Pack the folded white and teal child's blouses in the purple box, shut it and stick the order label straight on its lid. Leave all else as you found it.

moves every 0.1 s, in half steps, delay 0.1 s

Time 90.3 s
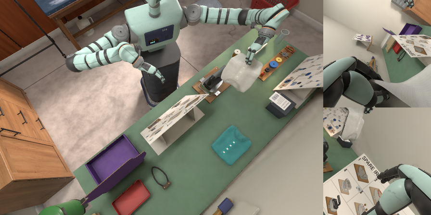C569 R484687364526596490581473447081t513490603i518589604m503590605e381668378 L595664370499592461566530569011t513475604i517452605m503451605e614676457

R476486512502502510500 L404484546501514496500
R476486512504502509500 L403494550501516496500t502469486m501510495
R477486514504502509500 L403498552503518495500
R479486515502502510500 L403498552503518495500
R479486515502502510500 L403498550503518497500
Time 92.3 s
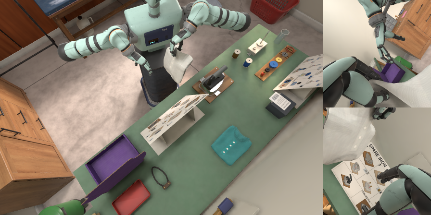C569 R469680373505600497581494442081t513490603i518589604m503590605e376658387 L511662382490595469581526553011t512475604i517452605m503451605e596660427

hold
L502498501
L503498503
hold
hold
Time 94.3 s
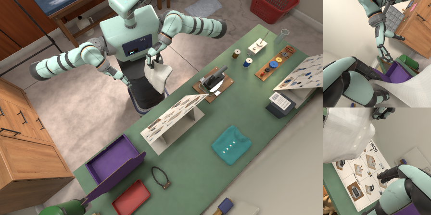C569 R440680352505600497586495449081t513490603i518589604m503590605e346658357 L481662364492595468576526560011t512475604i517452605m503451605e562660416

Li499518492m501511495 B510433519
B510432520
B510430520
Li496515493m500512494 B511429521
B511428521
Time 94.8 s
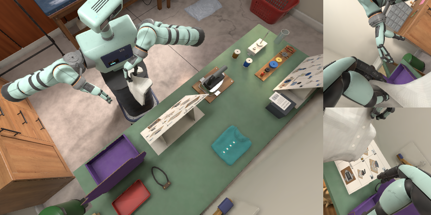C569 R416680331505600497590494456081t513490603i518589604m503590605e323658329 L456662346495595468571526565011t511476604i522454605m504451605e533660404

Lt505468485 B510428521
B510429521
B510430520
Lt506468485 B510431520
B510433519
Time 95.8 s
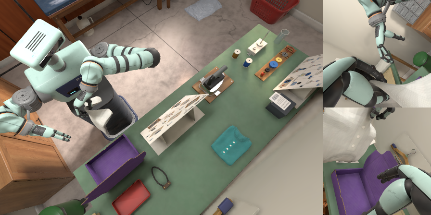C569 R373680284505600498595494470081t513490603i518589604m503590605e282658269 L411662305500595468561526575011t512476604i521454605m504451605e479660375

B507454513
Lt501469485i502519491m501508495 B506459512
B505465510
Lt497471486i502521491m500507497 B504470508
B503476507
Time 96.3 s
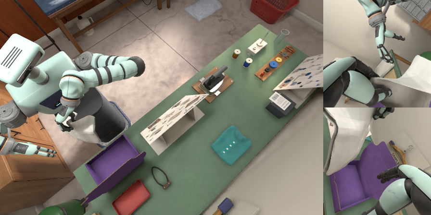C569 R361680267506600499596494474081t513490603i518589604m503590605e271658248 L397662290502595468557526578009t519474604i516451605m504454603e462660363

Lt496470486 B502482506
B502487504
B501493502
Lt497471486i500522489m501509495
hold
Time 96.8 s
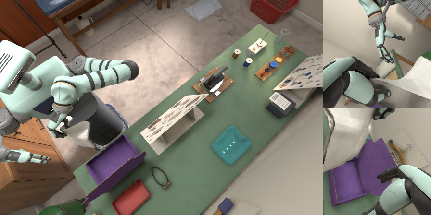C569 R356680261506600499597494476081t513490603i518589604m503590605e267658240 L392662285502595468555526579009t517474604i516450606m503453604e456660359

hold
Lt498470486i498520490
hold
Li498518492m502511494
hold
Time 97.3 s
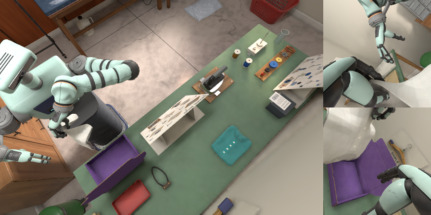C569 R357680262505600499597494476081t513490603i518589604m503590605e266658240 L393662286502595468555526579011t512475604i519452605m502451605e456660359

hold
L504510491498504500500i502519491
L508528473498506500500
L512546454497510503500
L514560439495514503500
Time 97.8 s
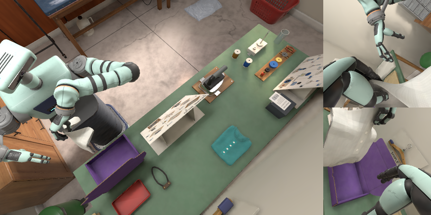C569 R357680262505600499597494476081t513490603i518589604m503590605e266658240 L394665282501594467557526578011t511475604i516452605m503451605e456663357

L517566432495516503500
L516568430495516503500
L517570432495516503500
L517570432495516503500
L514572437495514503500
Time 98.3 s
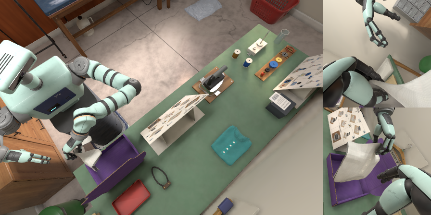C569 R357680262505600499597494476081t513490603i518589604m503590605e266658240 L398684263492593464567531567011t511475604i517452605m503451605e454684347

L507574443494510501500
L499574453496506501500
L494574465
L492572473t505470486i499518492m501513493
L493568481
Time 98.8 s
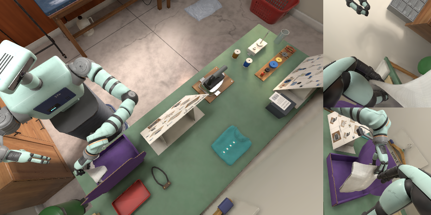C569 R357680262505600499597494476081t513490603i518589604m503590605e266658240 L399705248487592463572534560011t510475604i517452605m503450605e447701339

L503560497500498498500
L515550513501500498500
L532538529503500495500
L545530541506500492500
L550528544508500490500
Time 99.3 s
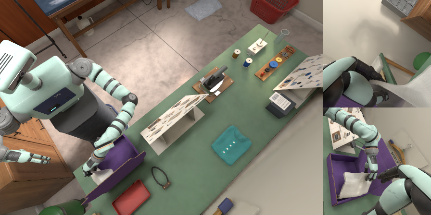C569 R357680262506600499597494476081t513490603i518589604m503590605e266658240 L402722248489593464573532561011t511475604i519453605m505450605e446710343

L550530544510500489500
L547534542510500489500
L544538539511500487500t506469486i497517492
L539544536511500487500
L537546534511500487500
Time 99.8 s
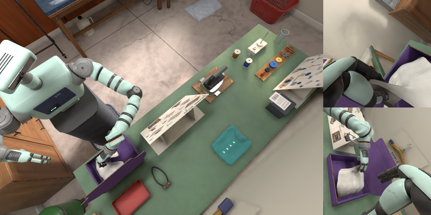C569 R357680262505600499597494476081t513490603i518589604m503590605e266658240 L416732260499596472575519563011t512475604i520453605m505450605e452711353

L532544529511500487500e502510518
L526542525511500487500e500510510
L519538520509500487500e499506506
L514532515508500490500e499504502
L508516508505500495500e500502498
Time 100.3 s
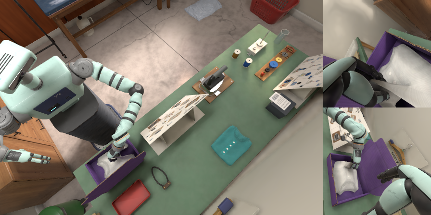C569 R357680262505600499597494476081t513490603i518589604m503590605e266658240 L424745267511598481577504564011t513475604i521453605m505451604e453713359

Le499500496
hold
L499496502500500498500t505469485
hold
hold
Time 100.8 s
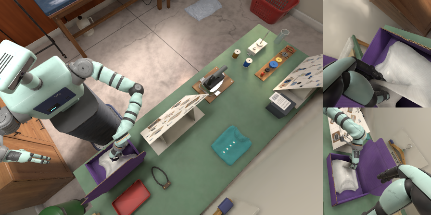C569 R357680262505600499597494476081t513490603i518589604m503590605e266658240 L426747268513598484577501564011t513475604i521453605m505451604e453713359

L499510502497500505500
L499524502492500510500
L499528502490500511500
L499524502492500510500
L499512502
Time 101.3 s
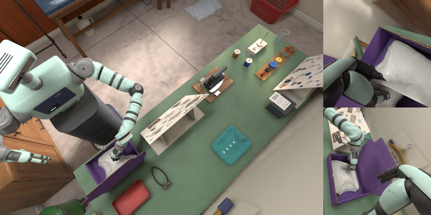C569 R357680262505600499597494476081t513490603i518589604m503590605e266658240 L425752268508597479576507564011t514475604i521453605m505451604e452718361

Lt505468485i495518491
hold
hold
hold
L500498502498500500500t504476491i497514494m499509496
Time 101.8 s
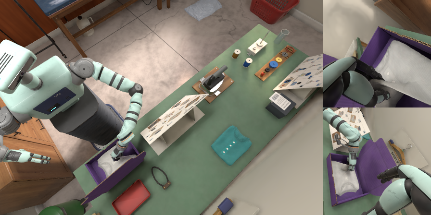C569 R357680262505600499597494476081t513490603i518589604m503590605e266658240 L425754268506597478576510564011t514475604i519453605m505451604e451720362

Lt501491498i499505499m500503499
Lt499500500i501500500m501499500
Lt499501500i501499500m501498500
Lt499501499i501499499m500497500
Lt499501499i501498499m500497500
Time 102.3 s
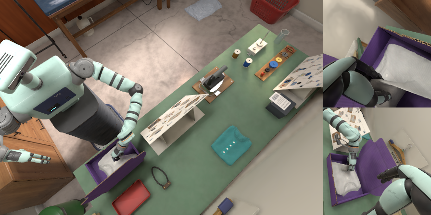C569 R357680262505600499597494476081t513490603i518589604m503590605e266658240 L425754268505597477576511564015t515478605i519451606m505451604e451720363

Lt499504499i501493499m500494500
Lt498509500i500486500m500489501
Lt499512500i499483500m499485501
Lt499508500i498488500
hold
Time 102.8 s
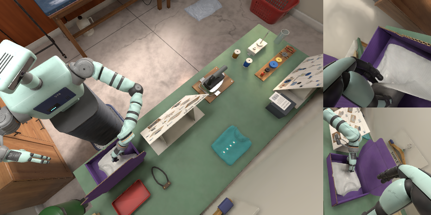C569 R357680262505600499597494476081t513490603i518589604m503590605e266658240 L425754268505597477576511564035t513486604i520437605m505439605e451720363

Li499499500
hold
hold
L500494502
L506482509502500500500
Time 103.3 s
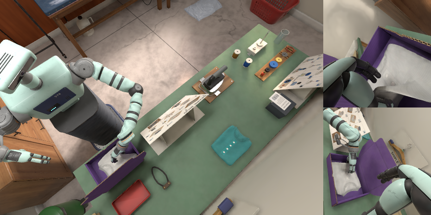C569 R357680262505600499597494476081t513490603i518589604m503590605e266658240 L425754268505597477576511564045t513490604i518432605m504432605e451720363

L514472517503500497500
L519474520509500487500
L519478518518500479500
L516484515523500474500
L513490513522500472500
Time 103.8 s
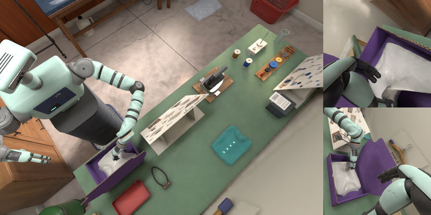C569 R357680262505600499597494476081t513490603i518589604m503590605e266658240 L429749271514598484577500564045t513490604i518432605m504432605e454713363

L513494513522500472500
L513494513523500474500
L514490515523500474500
L513480513519500477500
L509456510508500490500
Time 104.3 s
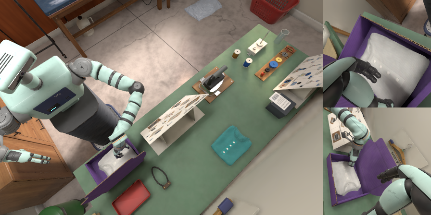C569 R357680262505600499597494476081t513490603i518589604m503590605e266658240 L434747276538592505572467561045t513490604i518432605m504432605e455702355

L506438507499500502500
L504440507496500507500
L501454506496500507500
L500474502
hold
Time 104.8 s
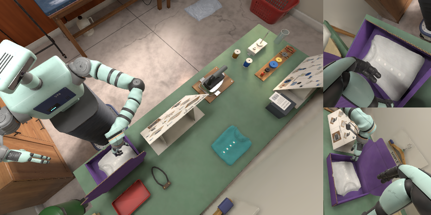C569 R357680262505600499597494476081t513490603i518589604m503590605e266658240 L436735277539592506572465560045t513490604i518432605m504432605e457694356

hold
hold
L493486512t500502500i500497500m500497500
L483472523t500507501i500492501m500492500
L473456533t500513500i500487500m500487500
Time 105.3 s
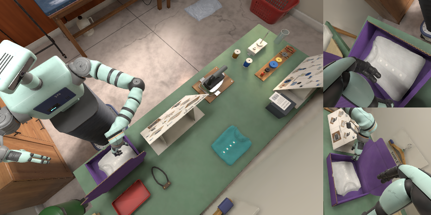C569 R357680262505600499597494476081t513490603i518589604m503590605e266658240 L435733278539592506572466560046t513490604i518432605m504432605e458693356

L465444541t500515500i500484500m500484500
L460438547t500513499m500487500
L458434549t500507499i500494499
L460436549
L465444543
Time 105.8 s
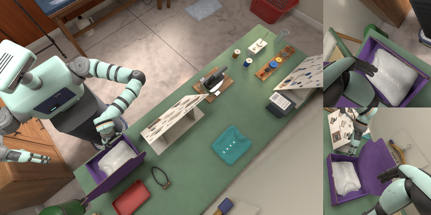C569 R357680262505600499597494476081t513490603i518589604m503590605e266658240 L426719288539592505572466561081t513509604i518413605m504413606e460682362

L473458533500500502500
L481470523
L491484513
hold
hold
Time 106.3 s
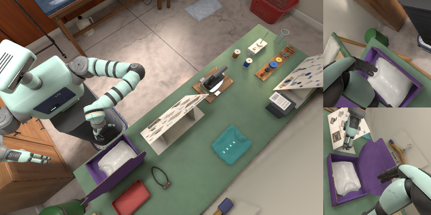C569 R357680262505600499597494476081t513490603i518589604m503590605e266658240 L420709296539592505572466561081t513509604i518413605m504412606e460674365

hold
L499496502 B499503498
B497507495
B495512491
B494518488
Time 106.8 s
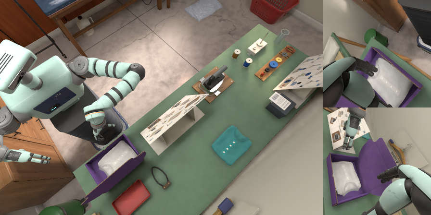C569 R357680262506600499597494476081t513490603i518589604m503590605e266658242 L419709296539592505573466560081t513509604i518413605m504412606e461674365

B492523484
B490528481
B488532478
B487537474
B485542471
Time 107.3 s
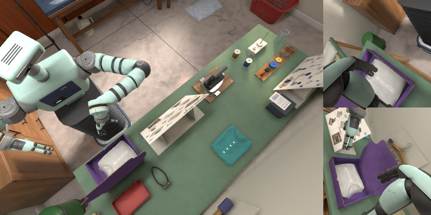C569 R358680274505600498595494469081t513490603i518589604m503590605e266658258 L423709303539592503576466555081t513509604i518413605m504412606e468674369

B484546468
B483549466
B481553464
B480556461
B480559459
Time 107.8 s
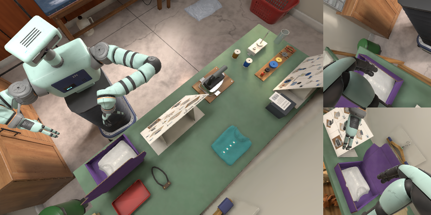C569 R361680294505600498590494458081t513490603i518589604m503590605e268658291 L430709315539592498583466545081t513509604i518413605m504412606e483674375

B479562457
B478565456
B478566455
B477568453
B477568453
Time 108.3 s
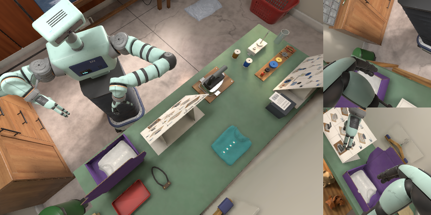C569 R370680321505600497582494443081t513490603i518589604m503590605e278658332 L441709330538592491589466531081t513509604i518413605m504412606e504674380

B477569453
B477570452
B477569452
B477568453
B477567454
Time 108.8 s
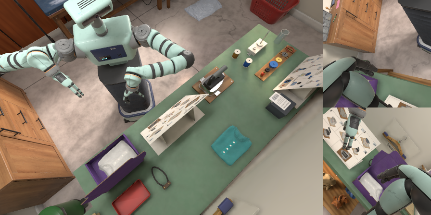C569 R385680348504600496570494429081t513490603i518589604m503590605e296658376 L456709344536592484593466514081t513509604i518413605m504412606e527674382

B478566455
B479565456
B479562457
B479559458
B481556461
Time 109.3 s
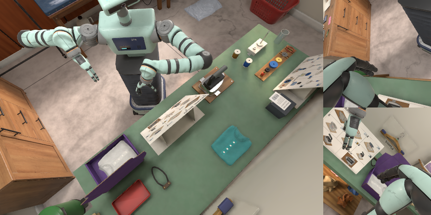C569 R403680370503600495557494418081t513490603i518589604m503590605e321658414 L473709354532592478594466498081t513509604i518413605m504412606e549674379

B482554464
B482550466
B484545468
B486542471
B487538474
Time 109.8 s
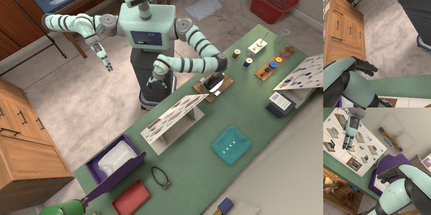C569 R421679386502600495545494411081t513490603i518589604m503590605e344658440 L487709361529592474593466485081t513509604i518413605m504412606e566674375

B488533477
B490528480
B491523484
B493518488
B495513491
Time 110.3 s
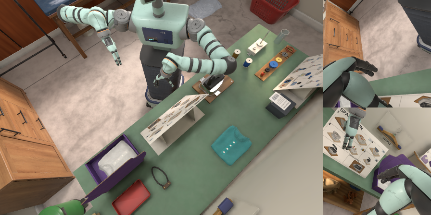C569 R432680394502600495538495408081t513490603i518589604m503590605e361658455 L496709363527592472591466477081t513509604i518413605m504412606e576674371

B497508494
hold
hold
hold
hold
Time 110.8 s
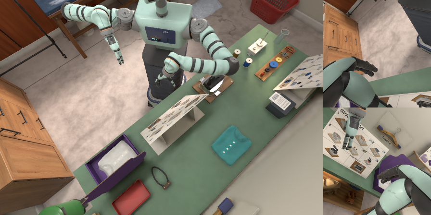C569 R434680396502600495536494407081t513490603i518589604m503590605e364658458 L498709364526592471591466475081t513509604i518413605m504412606e578674370

hold
hold
hold
hold
hold
